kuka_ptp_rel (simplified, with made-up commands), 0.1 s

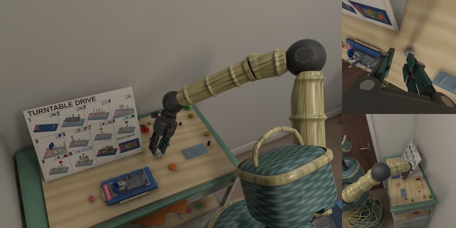R joints 138 15 40 113 -24 -42 41, 604 60 89, -16 30 -94, 2 -95 -30, 33. Torso joints 483. Camera -80 359 1059, 63 -32 -71, -37 -92 8

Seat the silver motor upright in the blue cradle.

PTP_REL {A1 -2.34, A2 2.52, A3 2.23, A4 -0.17, A5 -1.66, A6 -0.93, A7 -7.01}
GRIP(35.7)
